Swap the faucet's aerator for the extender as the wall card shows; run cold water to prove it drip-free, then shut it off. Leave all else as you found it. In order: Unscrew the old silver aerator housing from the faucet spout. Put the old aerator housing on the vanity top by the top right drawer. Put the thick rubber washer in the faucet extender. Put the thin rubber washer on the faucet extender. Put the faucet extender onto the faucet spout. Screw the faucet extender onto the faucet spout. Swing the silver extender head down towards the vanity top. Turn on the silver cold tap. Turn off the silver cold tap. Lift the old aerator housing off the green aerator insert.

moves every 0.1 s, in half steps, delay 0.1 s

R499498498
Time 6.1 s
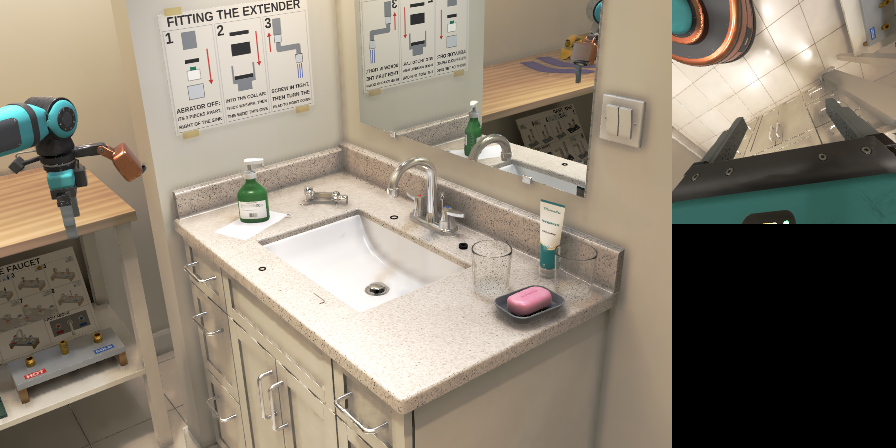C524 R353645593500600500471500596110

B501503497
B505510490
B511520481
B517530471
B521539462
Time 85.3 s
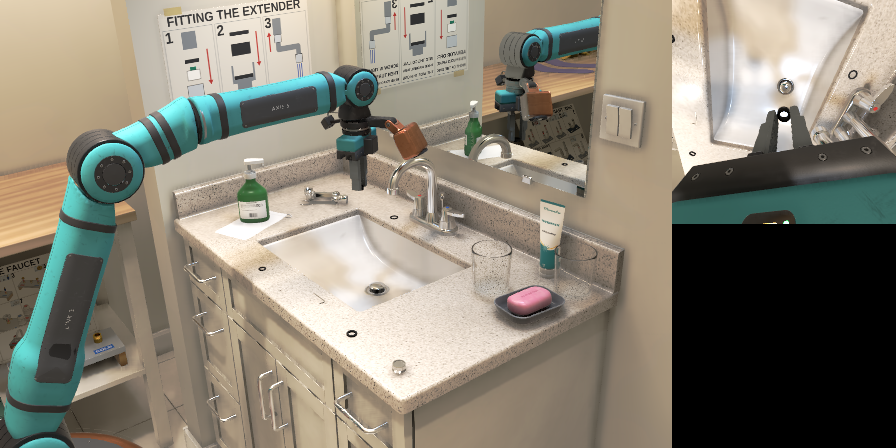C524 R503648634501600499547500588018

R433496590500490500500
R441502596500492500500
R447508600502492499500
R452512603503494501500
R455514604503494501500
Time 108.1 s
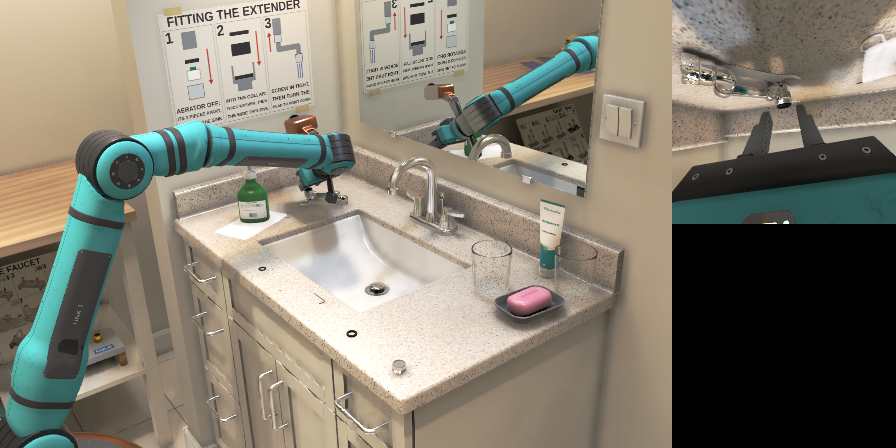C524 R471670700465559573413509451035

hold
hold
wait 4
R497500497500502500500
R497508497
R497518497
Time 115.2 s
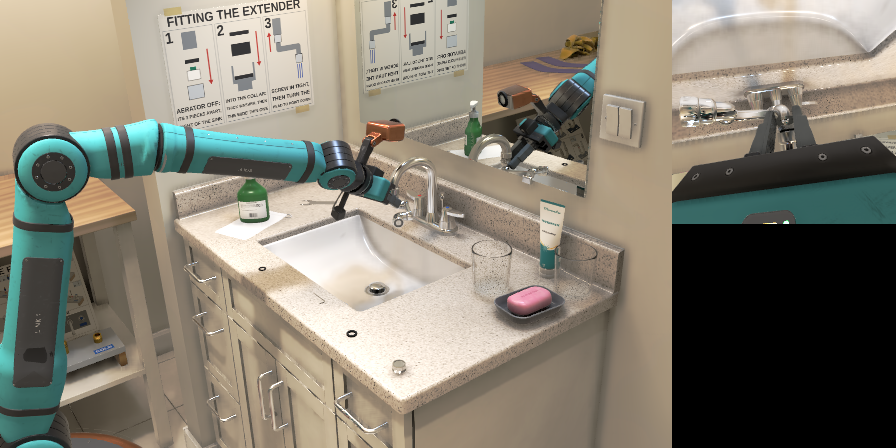C524 R523659635554562557428500569024

R497490499
hold
R497494499502496499500
R497494499502492499500
R497494499500484500500
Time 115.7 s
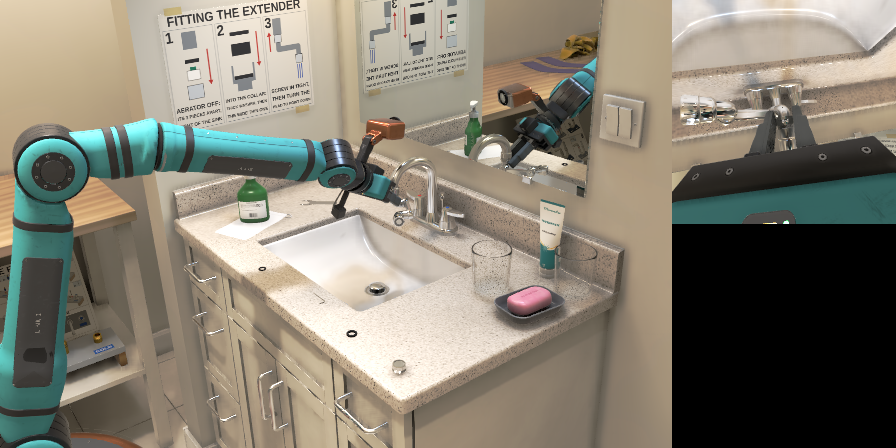C524 R523658635553562558427500568024

R497494499500478500500
R499496496500472500500
R499494496500468500500
R499496498500466500500
R499496498500466500500
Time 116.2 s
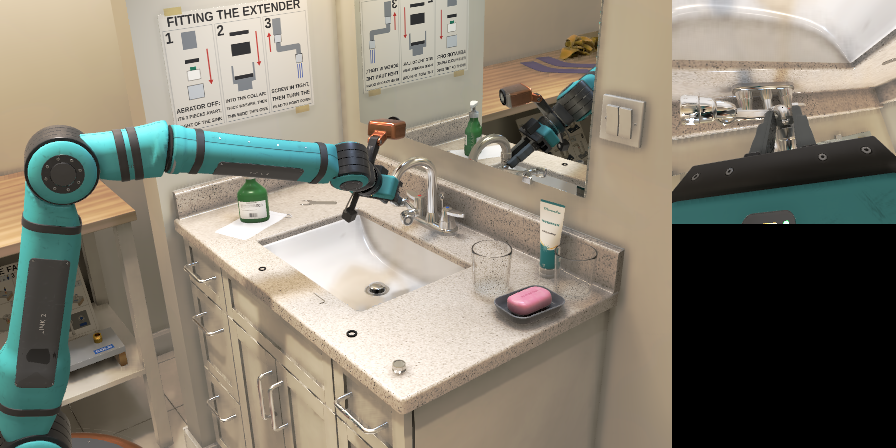C524 R523658635540562567414500551024

R499498498500454500500
R499498498500438500500
R499498498500426500500
R499498498500424500500
R500498500500424500500
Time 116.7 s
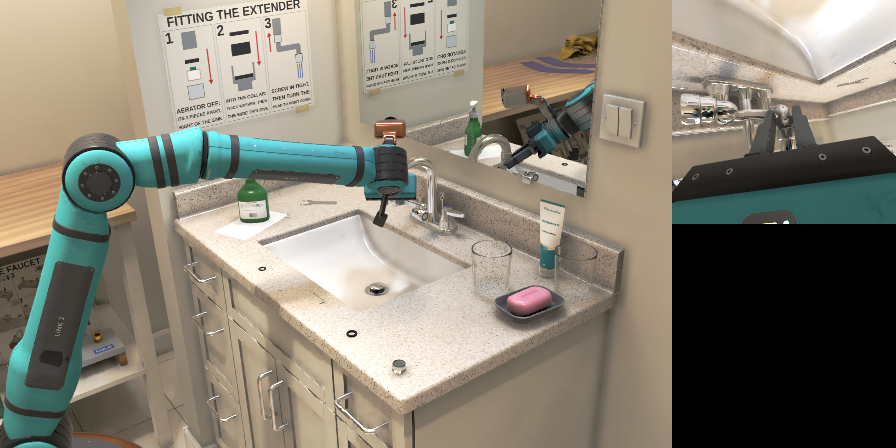C524 R524658635505562578400500506024

R500498500500424500500
R498498501500424500500
R498498501500426500500
R498498501500440500500
R498498501498458501500
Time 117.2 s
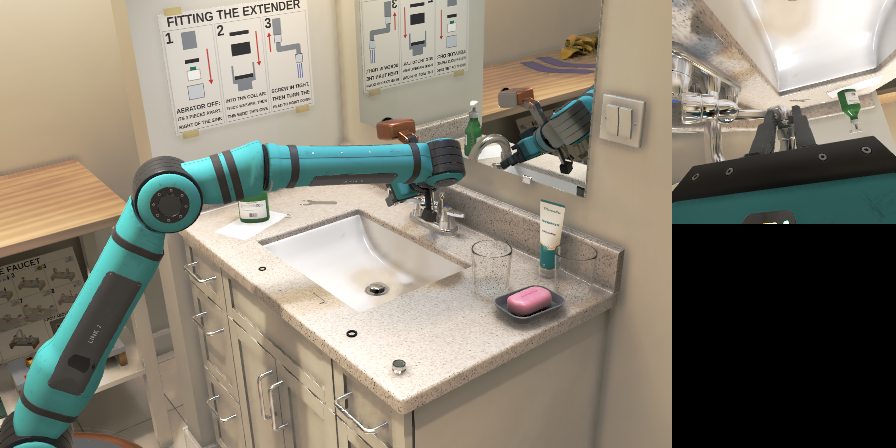C524 R524658635458562567416501446023

R498500501
R496504499500492500500
R497504499500498500500
hold
hold
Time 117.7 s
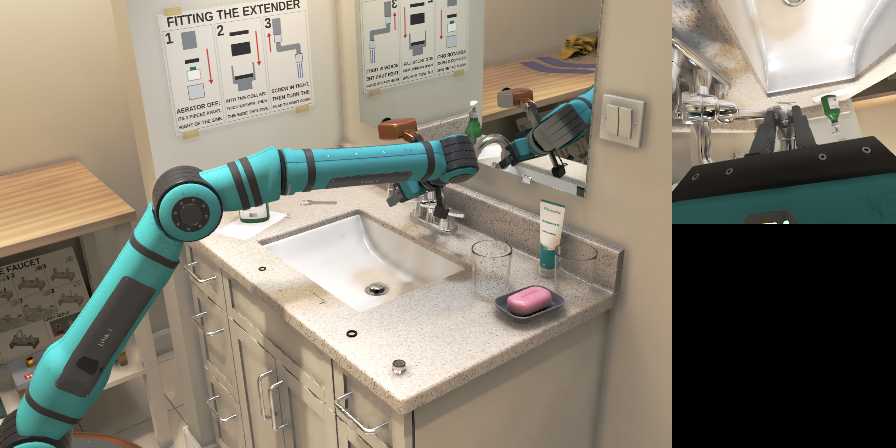C524 R524658635450561561423501436023

R497504499497500499512
hold
hold
hold
R497494499500500500500
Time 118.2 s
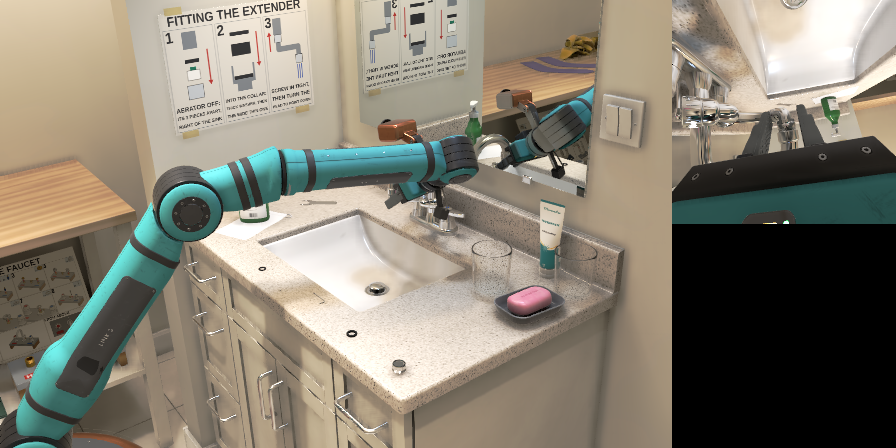C524 R524659635450562560424500436035

R496480499506500504500
R496468499509504507500
R496466499503522503500
R497474499495546498500
R495482498487574494500
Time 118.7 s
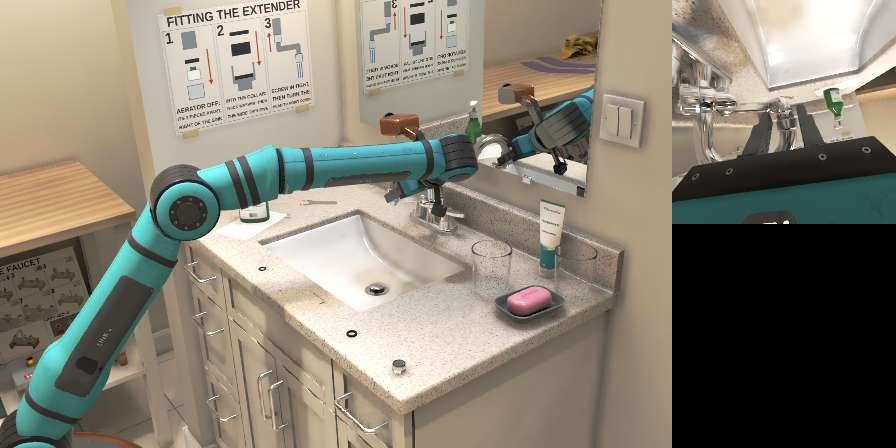C524 R524654635453559566419500442035

R496490495485594493500
R497496497487610494500
R497498497492618496500
R497498497499616496500
R496496495506606494500
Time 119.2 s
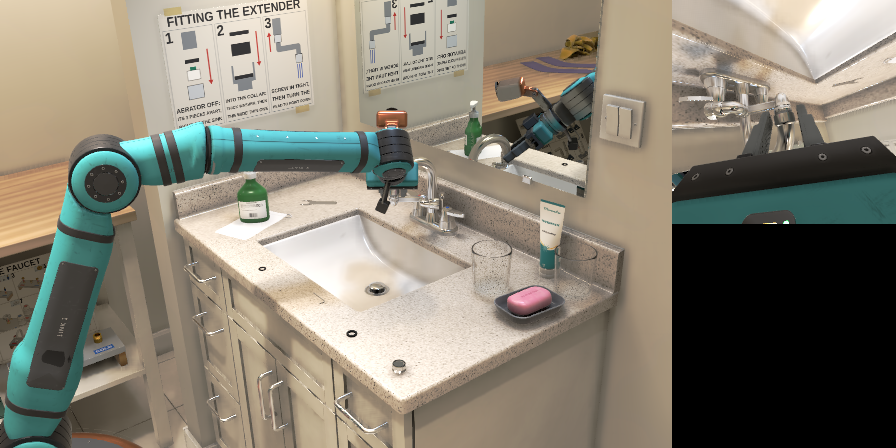C524 R524653636513567573402498518035

R496498495509596490500
R499498496509582490500
R497498499509568488500
R497496499507550489500
R497496499505534490500
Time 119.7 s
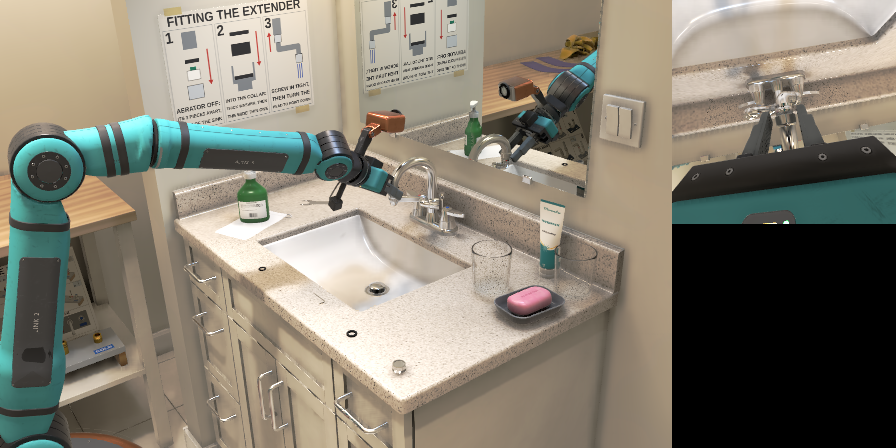C524 R523654635561560552435499576035

R497504499502518495500
R497516499501508497500
R497522499
R497518499
R497508499
